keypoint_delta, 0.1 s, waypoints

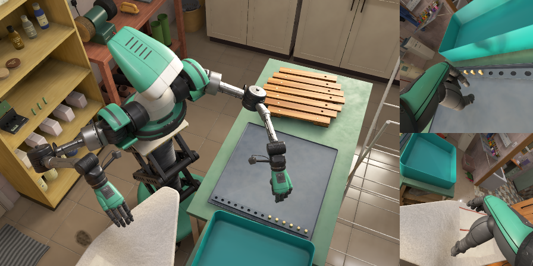R -356 1178 626, 0 100 0, 66 0 -75, 96, tips 15 -12 123, 21 106 124, 4 106 125, -12 107 122, -28 104 102. L 236 1367 764, -1 100 0, -18 0 98, 9, tips 15 -30 124, 16 -64 125, 6 -43 74, -10 -40 66, -22 -39 60. Base. Camera 1449, -5 77 63, 100 6 0

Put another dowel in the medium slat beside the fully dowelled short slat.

R500500501t500500500i500500500m500500500r500500500l500500500 L470504449500500493496499502t500500500i500500500m500500498r500500498l500500500 B500500500
